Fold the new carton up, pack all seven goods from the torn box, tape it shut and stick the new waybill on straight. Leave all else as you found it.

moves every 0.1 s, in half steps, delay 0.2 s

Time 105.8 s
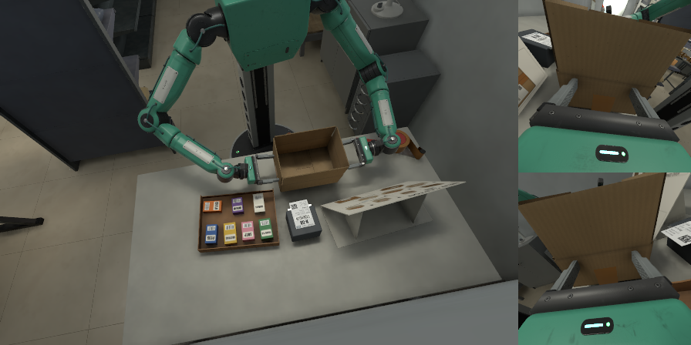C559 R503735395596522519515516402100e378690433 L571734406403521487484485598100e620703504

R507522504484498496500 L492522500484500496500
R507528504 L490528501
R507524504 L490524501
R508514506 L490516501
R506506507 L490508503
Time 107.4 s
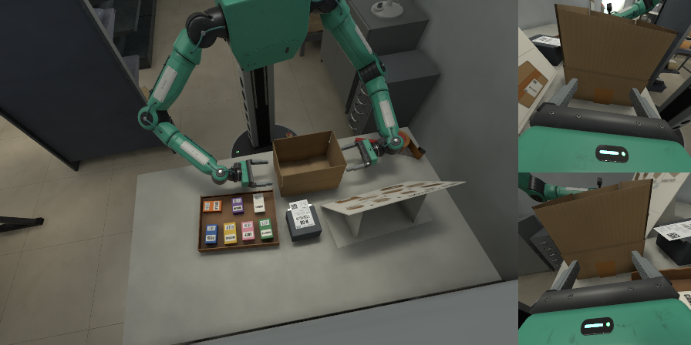C559 R495740393597523513513501401100e375692438 L579741408404523484483500599100e619704505

R472436441519564501500
R475444428523562508500 L500498500
R477454421524558512500
R478466427524550516500e491408421
R479476435522540517500e502412422
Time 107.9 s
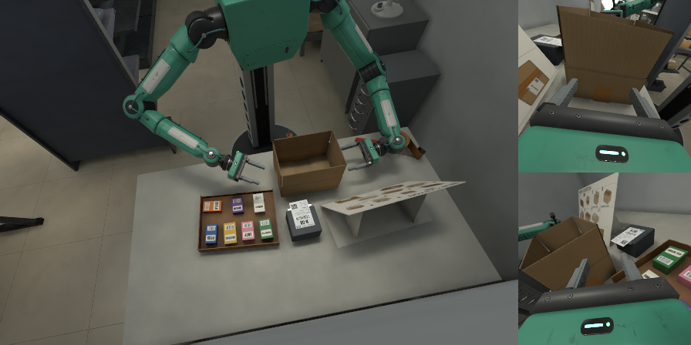C559 R488724378590526465460517410060e363683445 L579741408404523484484500599100e620703505

R478488440523534520500e513428431
R477490430526538524500e526440432
R477496421530540531500e535446429
R477504415535538533500
R476512413540536536500
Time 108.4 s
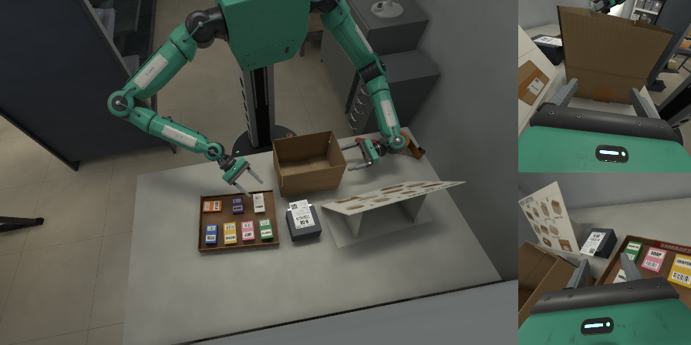C559 R482720359566550444427523435060e364663427 L579741408404523484484500599100e620703505

R476522413544536537500
R476530419549534538500
R478542425553530539500
R478552433554526536500
R480564446555522532500
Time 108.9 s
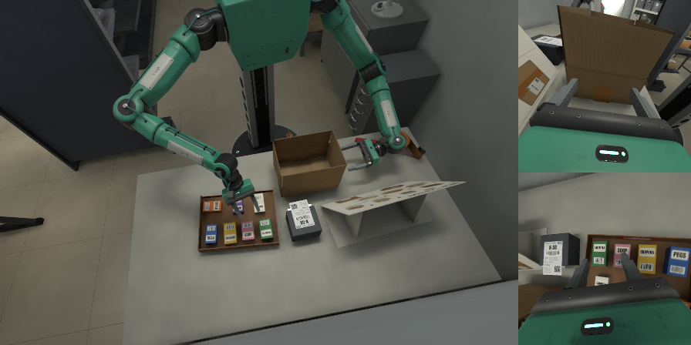C559 R476726337526586456406513469060e381653408 L579741408404523484484500599100e620703505

R481566458552520526500
R489544478532512518500
R496516495512506507500
hold
hold
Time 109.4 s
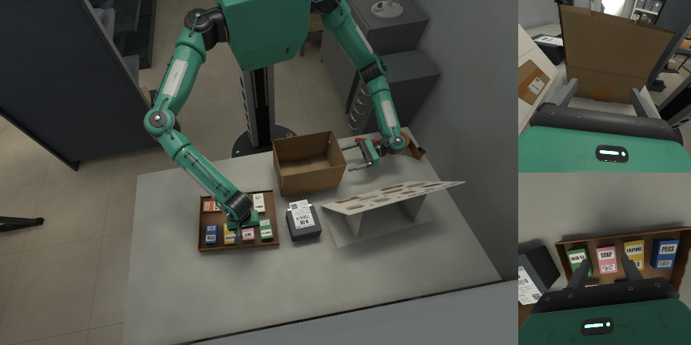C559 R472739325501600491401500487060e408655395 L580741408404523484484500599100e620703505

R499534504498502501500
R500568506498506501500
R498580507500506500500
R497568503499504498500
R499558504
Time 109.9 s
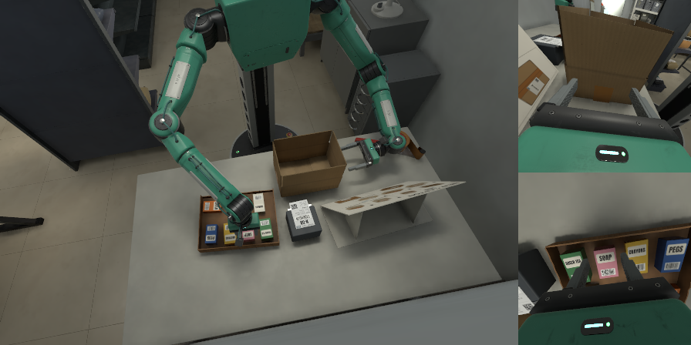C559 R472746326500600491401499489060e411659395 L579741408404523484484500599100e620703506

R499550504
R501530502
hold
R498498501
R499498502500500500485
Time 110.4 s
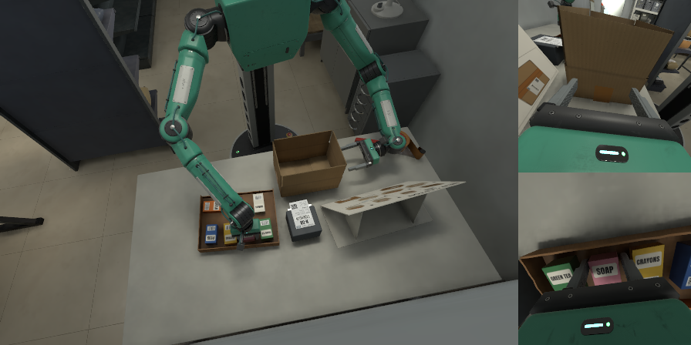C559 R471761326501600491400500491060e416667397 L579741408404523484484500599100e620703506

R499498502
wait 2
R499494502500500500495
R499480502e500486494
R499458502
R501430502
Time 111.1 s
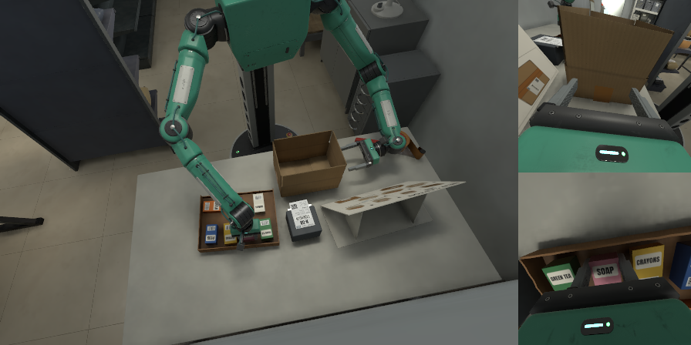C559 R471761326501600491400500491050e416667397 L579741408404523484484500599100e620703505

R501414502
R499436502
hold
hold
hold
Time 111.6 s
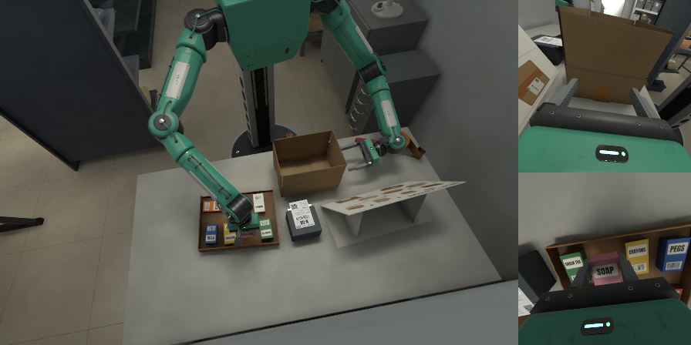C559 R471747326501600491400500491050e410659395 L579741408404523484484500599100e620703506

R516452520 L525450514502496508500
R535408540 L554410528505492515500
R544382552e483448492 L584418546504490522500
R546390555e491450492 L591460552505492524500
R550394556e498456492 L565486535503494516500
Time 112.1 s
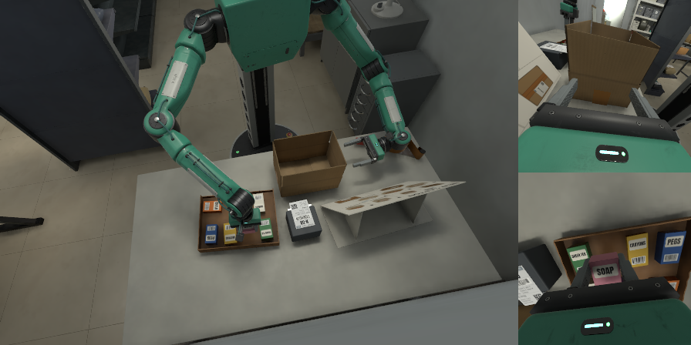C559 R475737330501600491400500491050e407655395 L585732410403518481481498598100e624701510

R551402558e507460489 L522496512
R554404563 L501498502
R558410570500498500500
R567418578500496500500
R571430583
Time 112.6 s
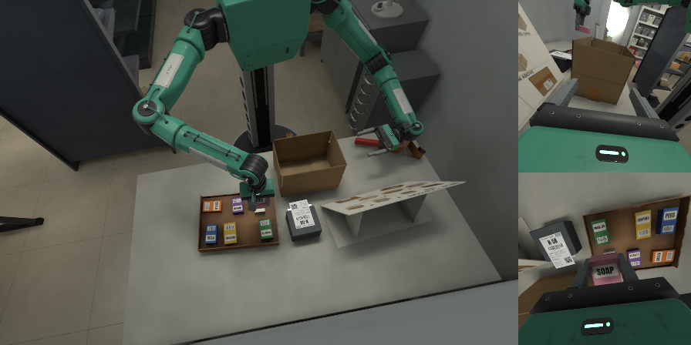C559 R488711344501600491400500491050e405643393 L597727417403508478477494597100e627699516

R576444586502496501500
R579460589502494499500e556482484
R582476595500494500500
R580492595500494500500
R583506596502494499500
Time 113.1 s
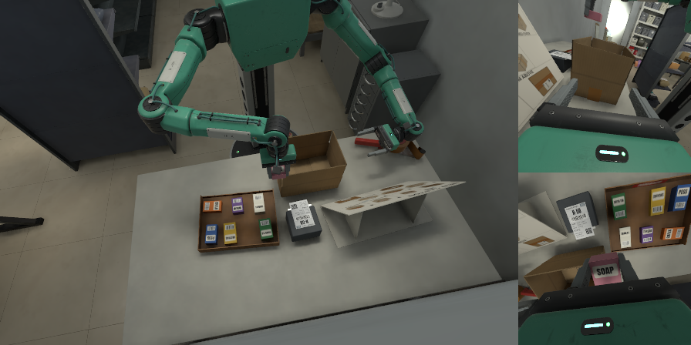C559 R507695365501600491401500488050e415637390 L597727417403508478477494597100e627699516

R580520593502496499500
R579530589
R577538590500498500500
R575546591
R568544582e584528510
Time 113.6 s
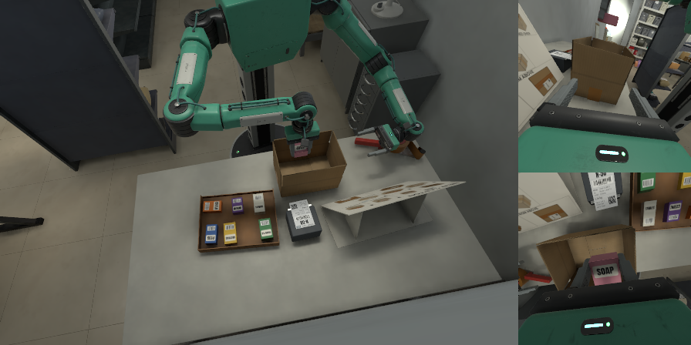C559 R528698389501600491401499484049e434640388 L598727417403508478477494597100e627700516

R543528554
R516508520
R497500503 L496498501500500500500
hold
hold
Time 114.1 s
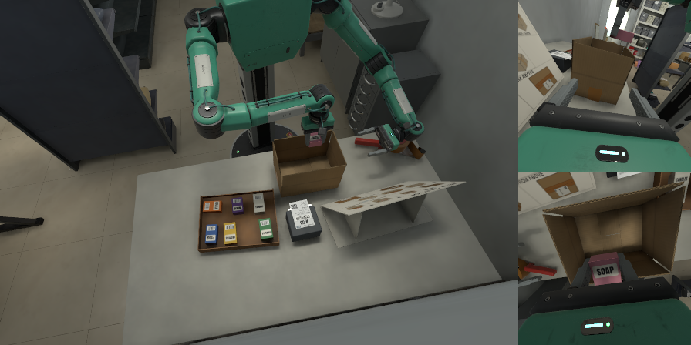C559 R542707405501600491401499483049e451646389 L598727417403508478477494597100e627699516

hold
R505542503
R511586503
R514610504
R515604502
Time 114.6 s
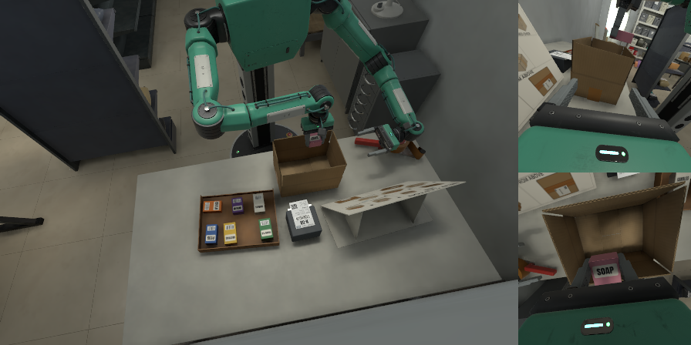C559 R543709405501600491401499483049e451647390 L598727417403508478477494597100e627699516

R514604506499500498500
R515600508e523550520
R514592511
R514582513
R510570512
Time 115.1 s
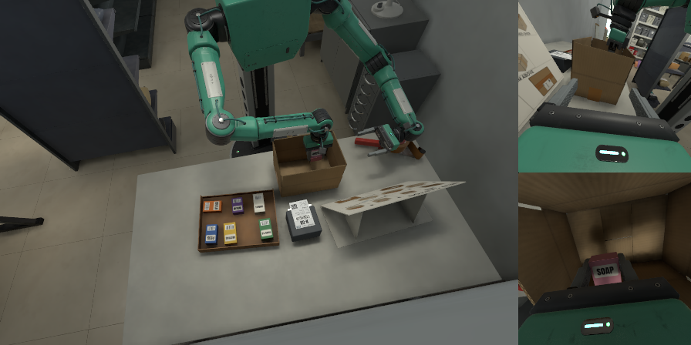C559 R547737406501600491401499483049e457662394 L598727417403508478477494597100e627699516

R504560507
R499552504
R499544502
R498526501
hold
